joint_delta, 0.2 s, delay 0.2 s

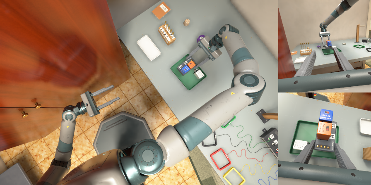R joints 68 86 -104 64 -49 80 -139, 345 -691 72, -10 52 -85, 98 21 1, 65. L joints 5 8 -39 116 -102 52 -54, 368 -198 183, -1 -100 -1, -100 1 6, 60. Torso joints 783. Camera 242 -289 1091, 8 -3 -100, -44 -90 -1

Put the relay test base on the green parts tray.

R520492474480504508488490 L501500500501499501502500 T499
